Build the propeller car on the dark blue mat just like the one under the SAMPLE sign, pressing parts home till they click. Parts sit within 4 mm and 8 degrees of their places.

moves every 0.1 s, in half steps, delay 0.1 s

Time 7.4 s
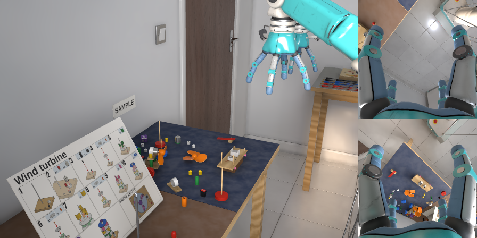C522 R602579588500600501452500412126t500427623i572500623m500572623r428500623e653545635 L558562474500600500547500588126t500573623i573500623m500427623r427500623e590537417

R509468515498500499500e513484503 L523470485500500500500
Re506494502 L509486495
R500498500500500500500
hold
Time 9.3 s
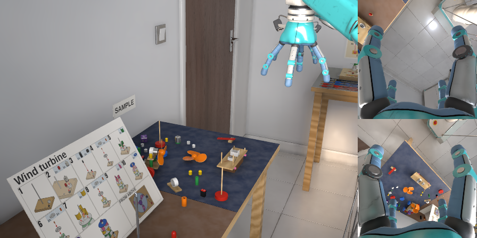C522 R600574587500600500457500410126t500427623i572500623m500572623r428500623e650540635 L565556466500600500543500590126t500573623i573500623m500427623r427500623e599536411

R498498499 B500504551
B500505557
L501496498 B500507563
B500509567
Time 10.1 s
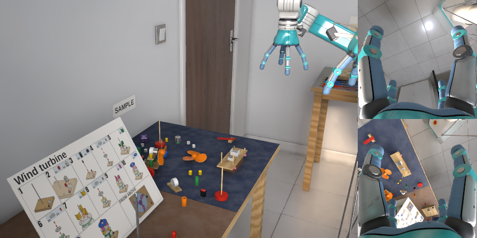C522 R582574557500600500491500400126t500427623i572500623m500572623r428500623e612540619 L593556430500600500508500600126t500573623i573500623m500427623r427500623e643536391

R500498500 B503520582
B504522581
R500498497 B504524574
B504527571
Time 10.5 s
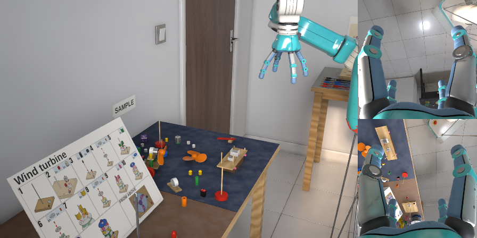C522 R576574532500600500517500401126t500427623i572500623m500572623r428500623e589540600 L618556412500600500482500598126t500573623i573500623m500427623r427500623e677536387

L500498500 B504529567
B503531563
B502534559
B502536555
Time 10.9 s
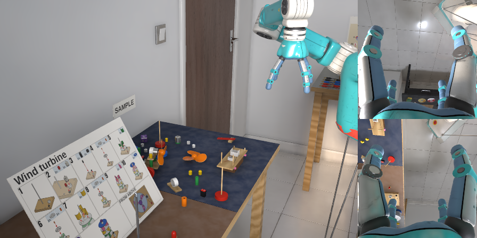C522 R575574508500600500539500408126t500427623i572500623m500572623r428500623e572540577 L644556402500600500460500592126t500573623i573500623m500427623r427500623e707536392

B502538551
B502540541
B501542530
R497498503 B500544523
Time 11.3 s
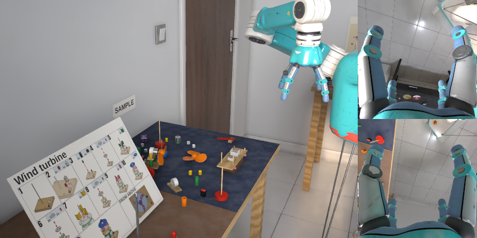C522 R577574488500600500557500418126t500427623i572500623m500572623r428500623e561540555 L666556397500600500443500582126t500573623i573500623m500427623r427500623e730536400

L499496502 B499545522
B499546518
L502498501 B499547513
B498548504
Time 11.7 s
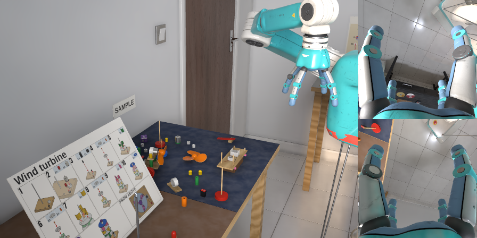C522 R579574480500600500563500423126t500427623i572500623m500572623r428500623e557540546 L675556397500600500436500577126t500573623i573500623m500427623r427500623e739536405

R500498503 B498549494
B501549491
L503496503 B505548485
L498500496 B510549462
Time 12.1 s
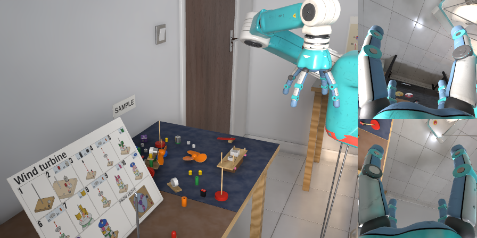C522 R579574478500600500565500424126t500427623i572500623m500572623r428500623e555540543 L677556397500600500434500575126t500573623i573500623m500427623r427500623e740536406

B514548445
R496498505 L496498502 B518547431
L499498502 B521544422
B524542414
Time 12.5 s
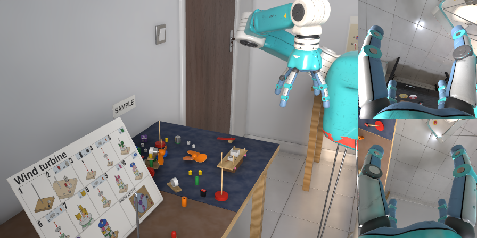C522 R571574479500600500560500420126t500427623i572500623m500572623r428500623e552540546 L663556392500600500439500580126t500573623i573500623m500427623r427500623e727536397

B528539406
R499498502 L497496500 B531536400
R499498502 L497498500 B533533396
B535530393
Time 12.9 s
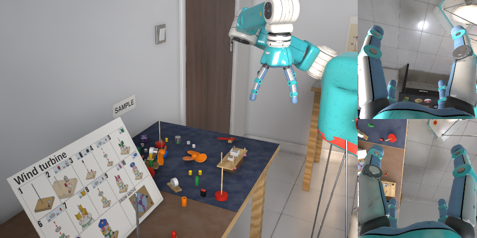C522 R556574490500600500545500410126t500427623i572500623m500572623r428500623e549540559 L630556387500600500455500589126t500573623i573500623m500427623r427500623e694536381

R500498503 B538526391
L499498502 B539523389
B540519388
B540515389
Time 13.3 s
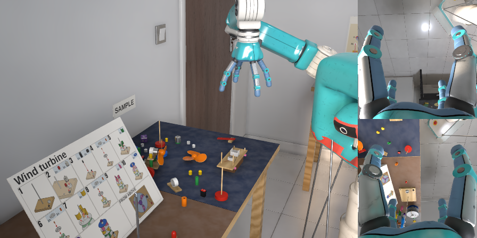C522 R540574508500600500523500403126t500427623i572500623m500572623r428500623e549540577 L588556391500600500476500597126t500573623i573500623m500427623r427500623e649536369

L500496503 B540512392
B540508395
B539505399
B537502403
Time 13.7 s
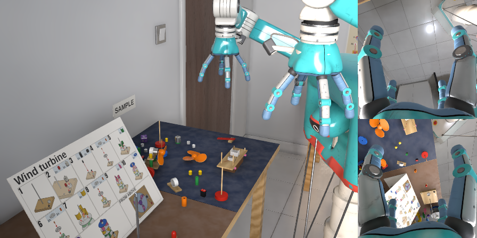C522 R527574529500600500499500400126t500427623i572500623m500572623r428500623e552540593 L547556404500600500500500600126t500573623i573500623m500427623r427500623e600536368

B535500412
B532497425
R500498500 L501498498 B528495439
B524493454
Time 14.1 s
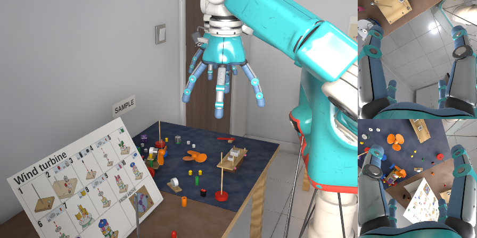C522 R522574551500600500477500403126t500427623i572500623m500572623r428500623e561540608 L512556424500600500523500597126t500573623i573500623m500427623r427500623e557536378

L504498498 B519491473
B514490488
R502496494 L505496494 B509489498
hold
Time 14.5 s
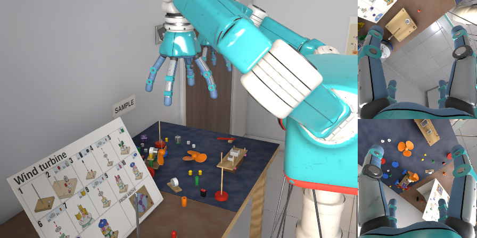C522 R519574563500600500465500406126t500427623i572500623m500572623r428500623e566540615 L494557439500600500535500594126t500573623i573500623m500427623r427500623e533536387

hold
hold
L503498500
hold
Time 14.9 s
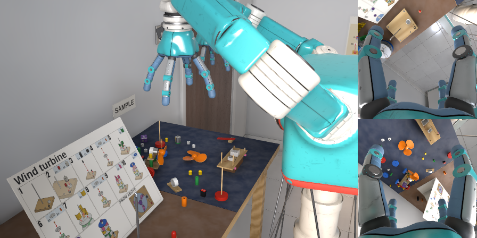C522 R518574563500600500465500406126t500427623i572500623m500572623r428500623e564540615 L494556438500600500534500594126t500573623i573500623m500427623r427500623e533536387

hold
hold
hold
hold
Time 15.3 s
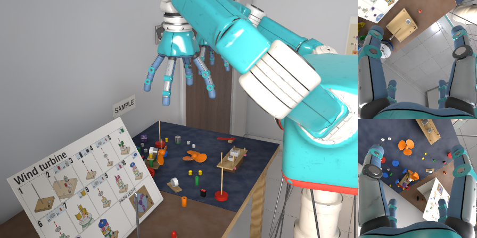C522 R518574563500600500465500406126t500427623i572500623m500572623r428500623e564540615 L494556438500600500534500594126t500573623i573500623m500427623r427500623e533536387

R498522512t500505500i495500500m500495500r505500500 B500500500
R495548525500498500500t500512500i488500500m500488500r512500500
R491568536500496500500t500511500i489500500m500489500r511500500
R493578541t500509499i490500499m500490499r510500499
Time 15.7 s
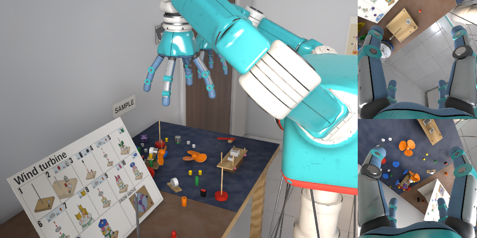C522 R517579565500600500466500406120t500433624i567500624m500567624r433500624e564543617 L494556438500600500534500594126t500573623i573500623m500427623r427500623e533536387

R493584541500496500500t500506499i490500499m500490499r510500499
R490588544500496500500t500505500i489500500m500489500r511500500e512546533
R489588545500496500500t500505500i488500500m500488500r512500500e513546531
R490586544t500506500i488500500m500488500r512500500e514546530
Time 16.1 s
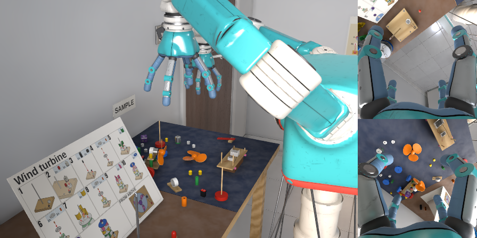C522 R515598574500600500469500405097t500443623i553500623m500553623r447500623e566554624 L494556438500600500534500594126t500573623i573500623m500427623r427500623e533536387

R490586544500496500500t500508500i488500500m500488500r512500500e511544522
R490586544502496501500t500509500i488500500m500488500r512500500
R490586544500496503500t500509500i488500500m500488500r512500500
R490586544499496502500t500508500i490500500m500490500r510500500
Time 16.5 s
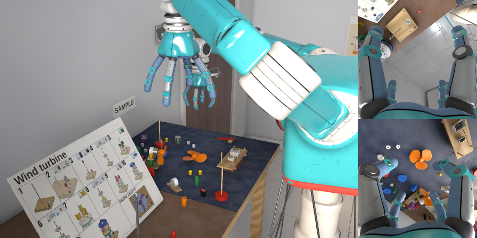C522 R513617584501600500471500404074t500452623i540500623m500540623r460500623e568563630 L494556438500600500534500594126t500573623i573500623m500427623r427500623e533536387

R490586544500496500500t500512500i495500500m500495500r505500500
R490586544t500512500i496500500m500496500r504500500
R490586544500496500500t500503500
R490582541t500511497i480500493m500480493r520500493e503538503
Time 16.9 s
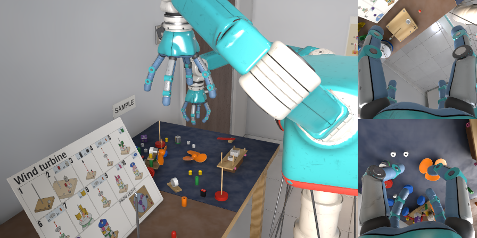C522 R510636593500600500474500403052t500465623i531500623m500531623r469500623e570574633 L494556438500600500534500594126t500573623i573500623m500427623r427500623e533536387

R493568533502498501500t500503500i499500500m500499500r501500500
R495550525502498501500t500511498i488500496m500488496r512500496
R497524513t500499502i509500503m500509503r491500503
R501506506t500498501
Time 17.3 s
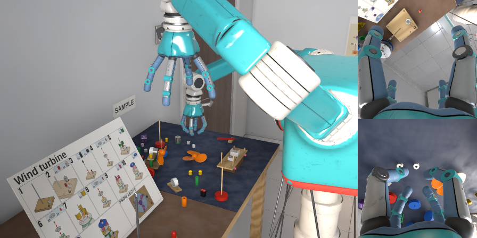C522 R508652601500600500476500403036t500472622i522500621m500522621r478500621e571581633 L494556438500600500534500594126t500573623i573500623m500427623r427500623e533536387

hold
R501496498
hold
hold
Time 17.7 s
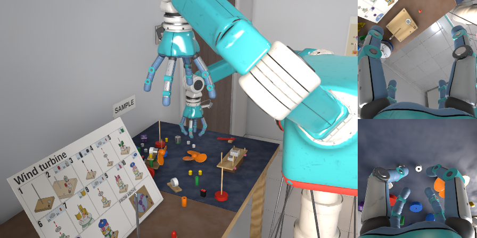C522 R508653602500600500476500403045t500471623i529500623m500529623r471500623e571582633 L495556438500600500534500594126t500573623i573500623m500427623r427500623e533536387

R501494498
hold
R503494500
hold
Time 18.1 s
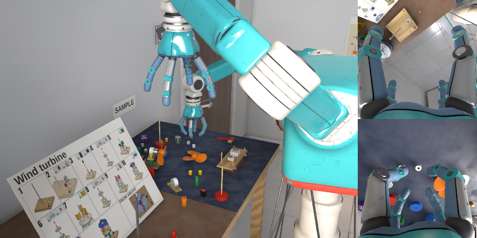C522 R508653602500600500476500403045t500471623i529500623m500529623r471500623e571582633 L494556438500600500534500594126t500573623i573500623m500427623r427500623e533536387

R501496498
hold
R501506498t500505500i494500500m500494500r506500500
R503522500
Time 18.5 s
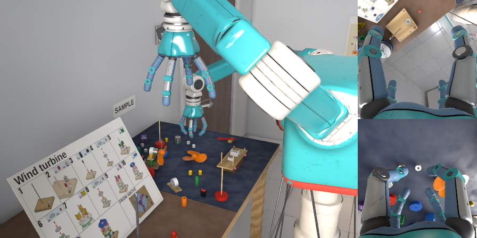C522 R508653601500600500476500403045t500471623i529500623m500529623r471500623e571582633 L494556438500600500534500594126t500573623i573500623m500427623r427500623e533536387

R504538498499500502500t500505500i494500500m500494500r506500500
R503542497t500505500i494500500m500494500r506500500
R504540498t500505500i494500500m500494500r506500500
R503536500t500505500i494500500m500494500r506500500
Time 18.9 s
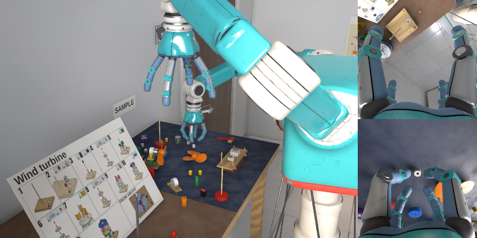C522 R509660601500600500476500403033t500477623i523500624m500523624r477500624e571586632 L494556438500600500534500594126t500573623i573500623m500427623r427500623e533536387

R502530501t500505500i494500500m500494500r506500500
Rt500505500i494500500m500494500r506500500
R501502498t500505500i494500500m500494500r506500500
Rt500505500i494500499m500494499r506500499
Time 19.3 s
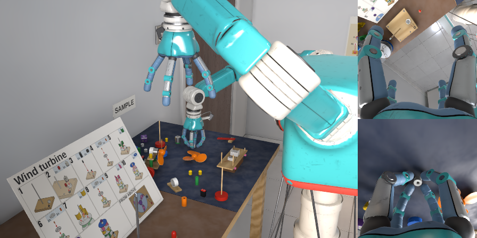C522 R509666601500600500476500403020t500483623i516500624m500516624r484500624e570589632 L494556438500600500534500594126t500573623i573500623m500427623r427500623e533536387

Rt500505500i494500499m500494499r506500499
Rt500505500m500494500
Rt500502499i496500498m500496498r504500498
Rt500505497i491500495m500491495r509500495
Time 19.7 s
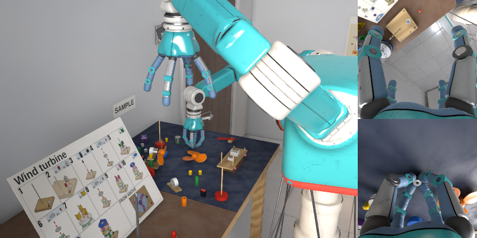C522 R509666601500600500476500403011t500487624i512500624m500512624r488500624e570589632 L495556438500600500534500594126t500573623i573500623m500427623r427500623e533536387

Rt500509494i486500492m500487491r514500492
Ri486500492m500486492r514500492
R501486498
R501462498m500487493
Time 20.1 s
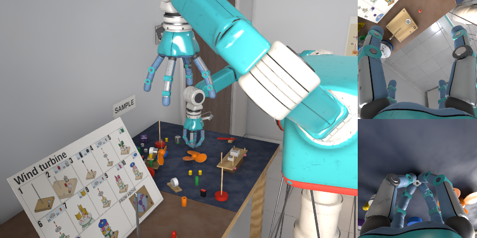C522 R509666601500600500476500403009t500488623i511500623m500510623r489500623e570589631 L494556438500600500534500594126t500573623i573500623m500427623r427500623e533536387

R504444485
R510446456
R513454430e480472486
R517462413e474478478
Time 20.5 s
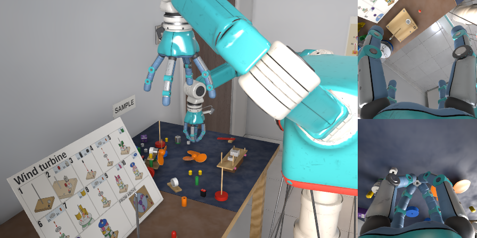C522 R510657597499600500476499403009t500488623i511500623m500510623r489500623e570585632 L495556438500600500534500594126t500573623i573500623m500427623r427500623e533536387

R519466407
R520470406
R520470406
R520470406
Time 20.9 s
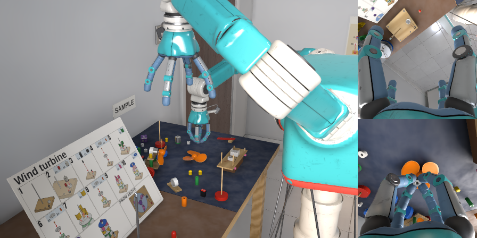C522 R513650578499600500476500403009t500488623i511500623m500510623r489500623e564582627 L495556438500600500534500594126t500573623i573500623m500427623r427500623e533536387

R520470406
R520468406
R519468407
R519470407
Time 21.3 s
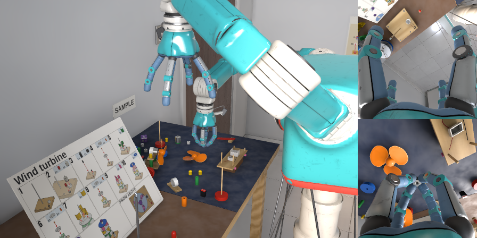C522 R517644557499600500476500403009t500488623i511500623m500510623r489500623e556580617 L494556438500600500534500594126t500573623i573500623m500427623r427500623e533536387

R520470406e464482437
R520470406498500499500
R519470407
R519470407
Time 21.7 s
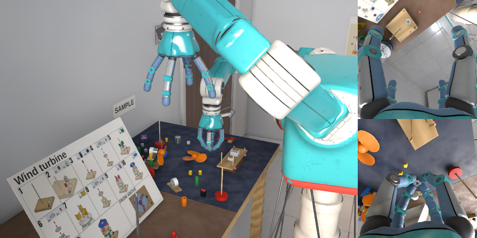C522 R521638537499600499476499403009t500488623i511500623m500510623r489500623e549577604 L494556438500600500534500594126t500573623i573500623m500427623r427500623e533536387

R519470407
R521470408
R519472417
R516478433
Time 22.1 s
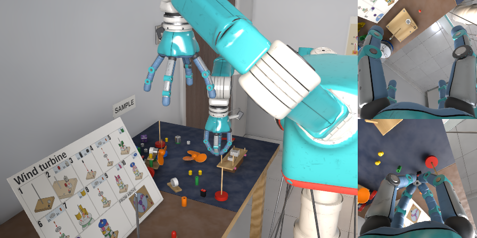C522 R525632517500600499476499403009t500488623i511500623m500510623r489500623e543574587 L494556438500600500534500594126t500573623i573500623m500427623r427500623e533536387

R511484455
R504490480
R501496496
hold
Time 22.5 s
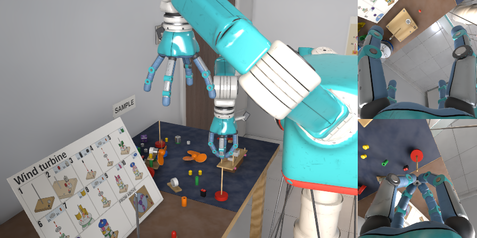C522 R527629507500600499476499403009t500488623i511500623m500510623r489500623e542573578 L494556438500600500534500594126t500573623i573500623m500427623r427500623e533536387

hold
hold
hold
R502500501
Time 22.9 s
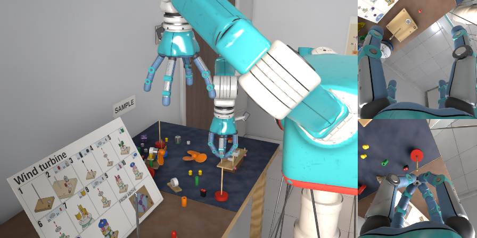C522 R527629507500600499476499403009t500488623i511500623m500510623r489500623e542573578 L494556438500600500534500594126t500573623i573500623m500427623r427500623e533536387

hold
hold
hold
R503516500500500503500
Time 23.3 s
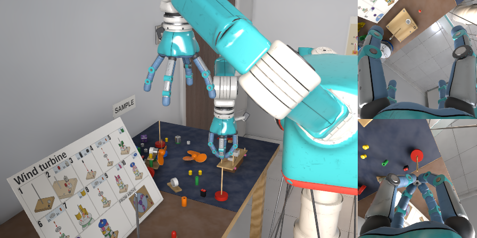C522 R527629507500600499476499403009t500488623i511500623m500510623r489500623e542573578 L494556438500600500534500594126t500573623i573500623m500427623r427500623e533536387

R503534500499500507500
R504534498
R501526498
R501520498
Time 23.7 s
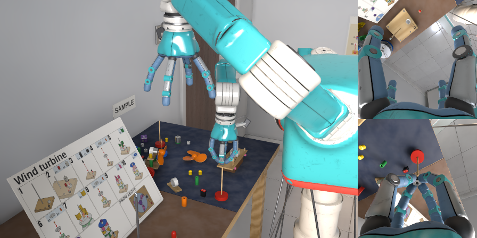C522 R527635507497600499476498403009t500488623i511500623m500510623r489500623e542576578 L494556438500600500534500594126t500573623i573500623m500427623r427500623e533536387

R501520498
R502526501
R500534500
R501536498
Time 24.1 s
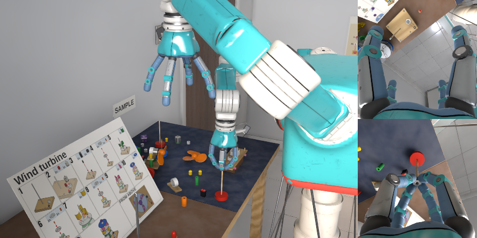C522 R527640507497600499476498403009t500488623i511500623m500510623r489500623e542579578 L494556438500600500534500594126t500573623i573500623m500427623r427500623e533536387

R503538500
R500538500
R500538500e503516497
R501536498
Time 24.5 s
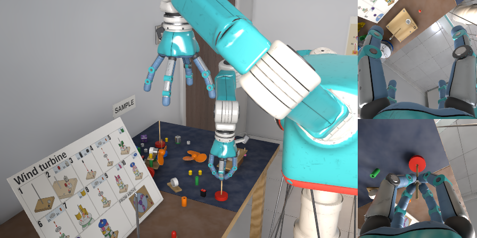C522 R527649507497600499476498403009t500488623i511500623m500510623r489500623e543584577 L494556438500600500534500594126t500573623i573500623m500427623r427500623e533536387

R503534500
R503520500
hold
R500498500
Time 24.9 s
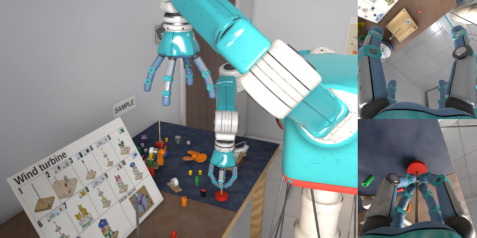C522 R527656507497600499476498403009t500488623i511500623m500510623r489500623e543587576 L494556438500600500534500594126t500573623i573500623m500427623r427500623e533536387

hold
Rt500506497i490500495m500491495r510500495
Rt500502499i496500498m500497498r504500498
Rt500499500i501500500m500501500r499500500
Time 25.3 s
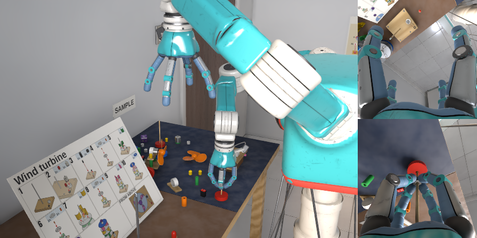C522 R527656507497600499476498403009t500488623i511500623m500510623r489500623e543587577 L494556438500600500534500594126t500573623i573500623m500427623r427500623e533536387

Rt500498500i502500500m500502500r498500500
Rt500497500i503500500m500503500r497500500
hold
Ri502500500m500502500r498500500
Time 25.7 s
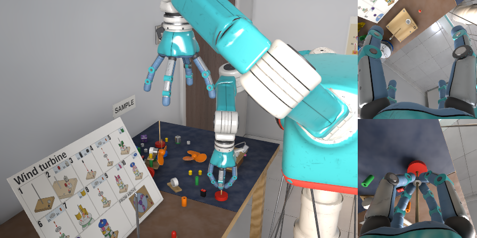C522 R527656507497600499476498403014t500486623i513500623m500513623r487500623e543587577 L494556438500600500534500594126t500573623i573500623m500427623r427500623e533536387

Ri502500500m500502500r498500500
Rm500502500
hold
hold
Rt500505500i495500500m500495500r505500500
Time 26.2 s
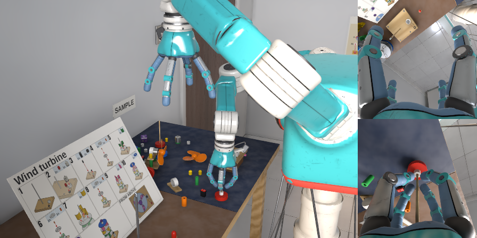C522 R527656507497600499476498403018t500484623i516500623m500516623r484500623e543587577 L494556438500600500534500594126t500573623i573500623m500427623r427500623e533536387

Rm500495500
Rt500505500i494500500m500495500r506500500
Rt500505500i494500500m500495500r506500500
Rt500505500i494500500m500495500r506500500
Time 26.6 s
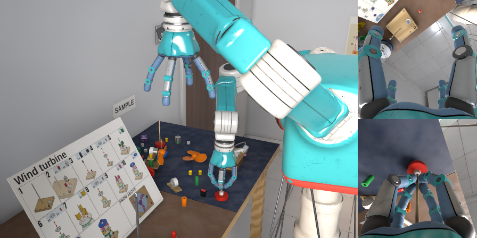C522 R527656507497600499476498403009t500489623i511500624m500511623r489500624e543587577 L494556438500600500534500594126t500573623i573500623m500427623r427500623e533536387

Rt500505500i494500500m500494500r506500500
Rt500505500i494500499m500494500r506500499
Rt500503498i494500497m500495497r506500497
Rt500509494i485500490m500486490r515500490
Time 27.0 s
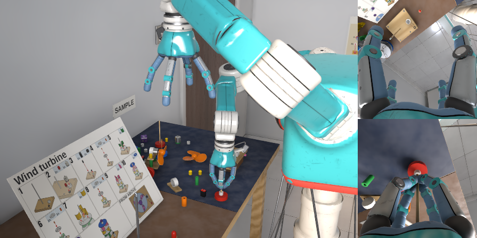C522 R527656507497600499476498403001t500494624i507500625m500508625r493500625e543587577 L494556438500600500534500594126t500573623i573500623m500427623r427500623e533536387

Rt500515489i477500483m500478483r523500483
Rt500516489i476500482m500477483r524500482
R501494498
R502472501
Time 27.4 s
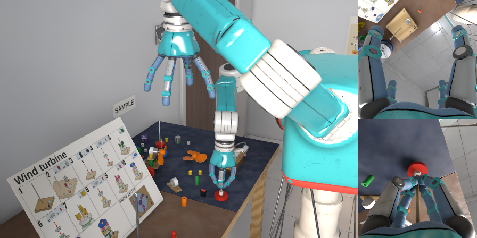C522 R527656507497600499476498403000t500495622i506500623m500506623r494500623e543587577 L494556438500600500534500594126t500573623i573500623m500427623r427500623e533536387

R498452509
R488448537
R479456563
R473464581
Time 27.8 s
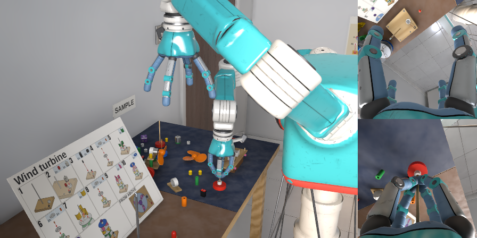C522 R525648512496600499476498403000t500495622i506500623m500506623r494500623e543583580 L494556438500600500534500594126t500573623i573500623m500427623r427500623e533536387

R473470587
R478476590
R484482593
R492490595e531484579
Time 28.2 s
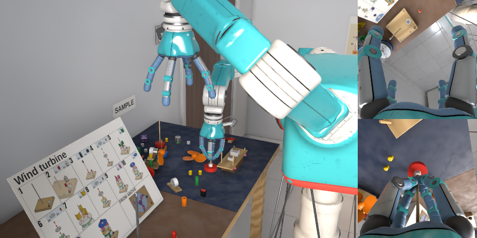C522 R520642531496600499476498403000t500495622i506500623m500506623r494500623e546579597 L494556438500600500534500594126t500573623i573500623m500427623r427500623e533536387

R498496597
R507496596
R514496597
R521498595
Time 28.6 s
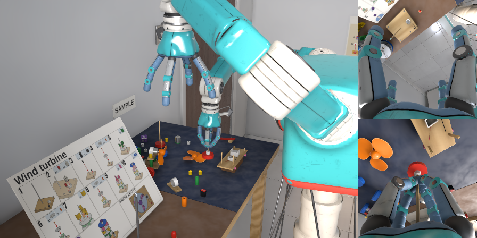C522 R520641552497600499476498403000t500495622i506500623m500506623r494500623e554577614 L494556438500600500534500594126t500573623i573500623m500427623r427500623e533536387

R526502591
R530518584
R529532575
R527536558
